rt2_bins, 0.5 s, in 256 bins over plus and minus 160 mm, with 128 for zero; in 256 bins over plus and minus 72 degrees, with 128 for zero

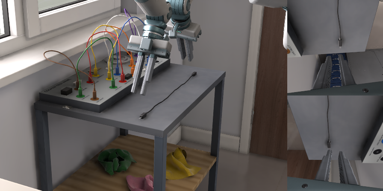R 517 -174 866, 2 -51 -86, 99 -10 9, 19. L 521 245 866, 2 50 -87, -100 -5 -5, 19. Base. Camera -82 1503 1394, 39 -84 -36, -90 -43 1

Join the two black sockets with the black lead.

0 119 114 113 116 134 135 217 119 125 113 141 132 125 217 128 128 128
